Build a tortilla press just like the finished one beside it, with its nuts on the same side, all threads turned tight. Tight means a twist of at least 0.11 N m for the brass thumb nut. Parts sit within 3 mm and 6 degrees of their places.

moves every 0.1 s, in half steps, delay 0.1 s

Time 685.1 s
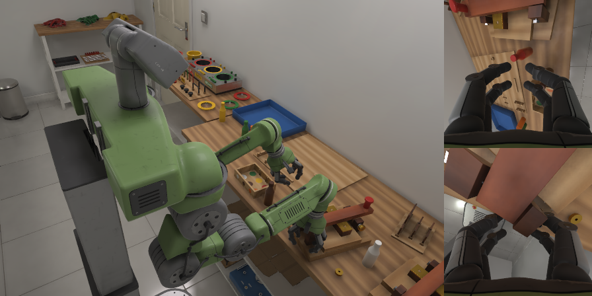C536 R580728421500600500585500448044t519470647i518530647m482530647r482470647e513676384 L569692466547586516418550473023t518519647i518481647m482481646r482519647e473679455

R499498491
R501496490
R503494486
R508490479
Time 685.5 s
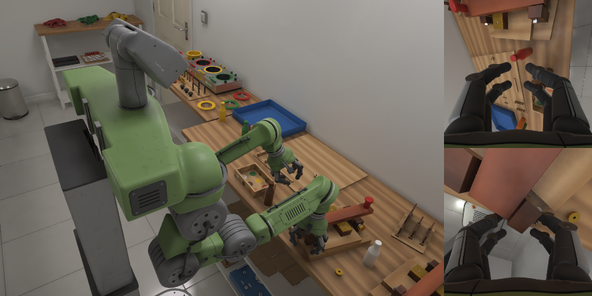C536 R581728419500600500585500447044t519470647i518530647m482530647r482470647e513676383 L569692466547586516418550473023t518519647i518481647m482481646r482519647e473679455

R514486473
R517484474
R516486476
R510490485
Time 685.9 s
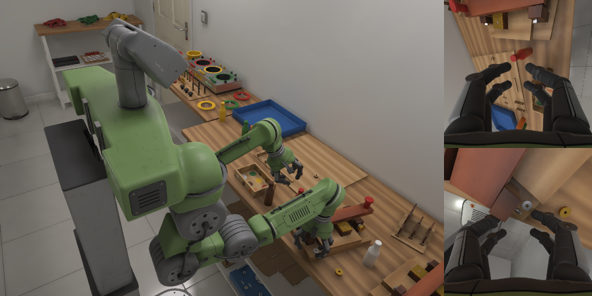C536 R584725413500600500585500447044t519470647i518530647m482530647r482470647e515675382 L569692466547586516418550473023t518519647i518481647m482481646r482519647e473679455

hold
hold
hold
hold
R489504509
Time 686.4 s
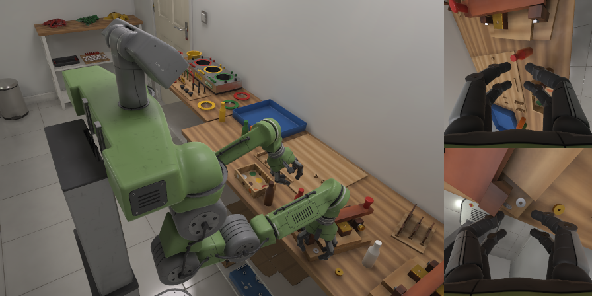C536 R585724412500600500585500447044t519470647i518530647m482530647r482470647e515674382 L569692466547586516418550473023t518519647i518481647m482481646r482519647e473679455

R481508518e493518504 Le501498502
R477510521
R479512519500498500500
R489516513
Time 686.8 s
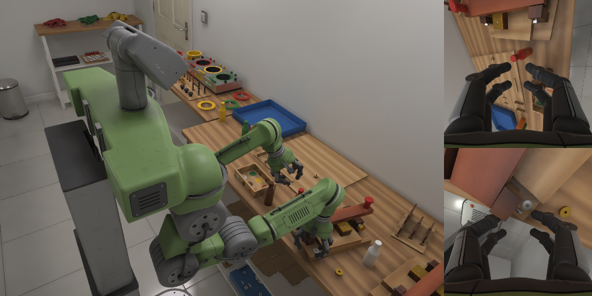C536 R582726416500600500585500448044t519470647i518530647m482530647r482470647e513677383 L569692466547586516418550473023t518519647i518481647m482481646r482519647e473679455

R496522509
R500518504
R499514503
R498508501
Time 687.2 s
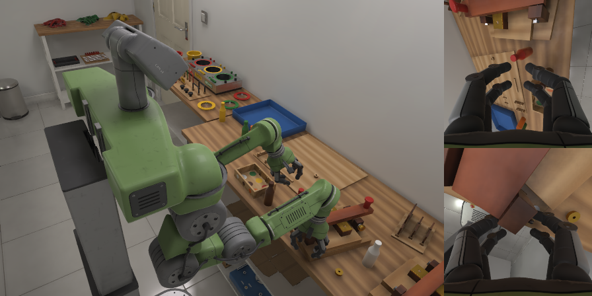C536 R581731417500600500586500448044t519470647i518530647m482530647r482470647e513679383 L569692466547586516418550473023t518519647i518481647m482481646r482519647e473679455

R497506499
R493504497
R491502496i500501500
R488502496
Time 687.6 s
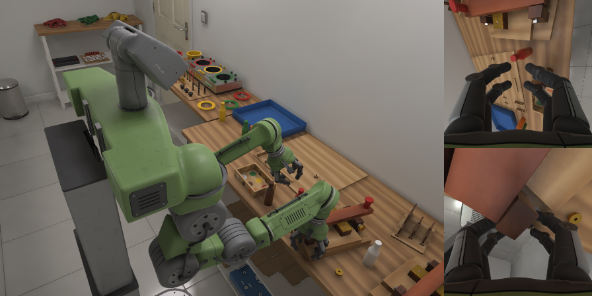C536 R581732417501600500585500448044t519470647i518530646m482530647r482470647e512680383 L569692466548586516418550473023t518519647i518481647m482481646r482519647e473679455

R488502496
R488502496
R488502496
R487502494i500501501
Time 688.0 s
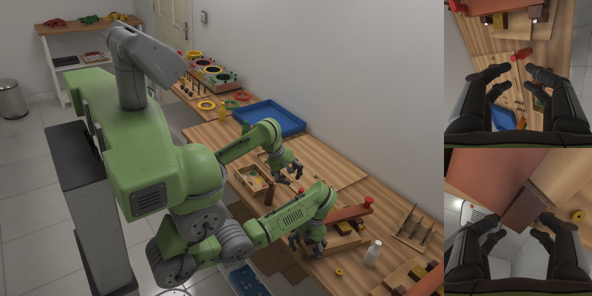C536 R579732416501600500585500448044t519470647i518530646m482530647r482470647e510680382 L569692466547586516418550473023t518519647i518481647m482481646r482519647e473679455

R488500496
R492490495
R499480494
R513478490
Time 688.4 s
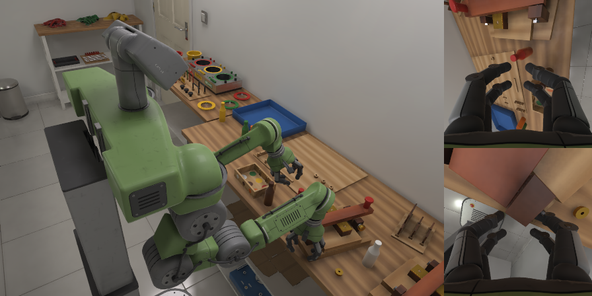C536 R578730415500600500586500448045t519470647i518531647m482530647r482470647e510679381 L569692466547586516418550473023t518519647i518481647m482481646r482519647e473679455

R524484486
R527488484500498500500
R526494485500496500500
R515496491
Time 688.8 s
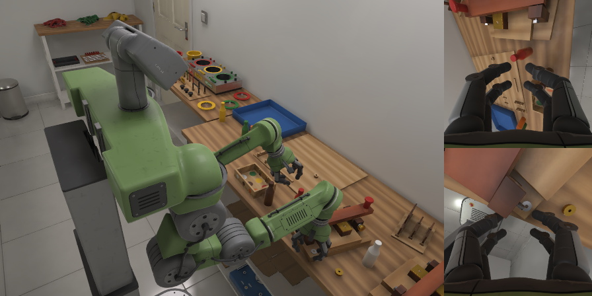C536 R583727413500600500586500449045t519470647i518531647m482530647r482470647e514677382 L569692466547586516418550473023t518519647i518481647m482481646r482519647e473679455

hold
hold
hold
hold
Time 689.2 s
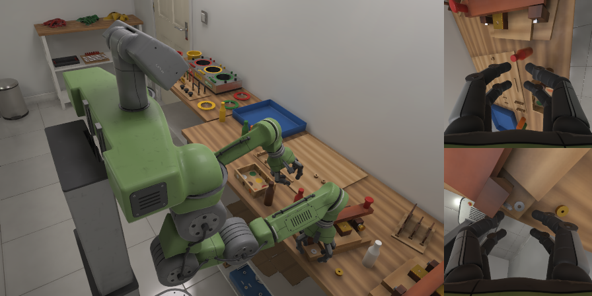C536 R585727412500600500586500450045t519470647i518531647m482530647r482470647e515677382 L569692466547586516418550473023t518519647i518481647m482481646r482519647e473679455

hold
Rt500497501i500501500m500503501r500497501
Rt500487503i500512502m500513503r500487503
Rt500472503i500527503m500528503r500472503
Rt500466501i500537500m500537500r500463500
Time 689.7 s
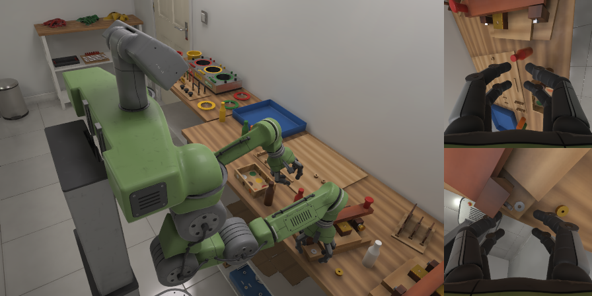C536 R585727412500600500586500450070t519456650i518543650m482543650r482457650e515677382 L569692466547586516418550473023t518519647i518481647m482481646r482519647e473679455

Rt500471497i500531497m500531497r500469497
Rt500482496
hold
Ri500503499
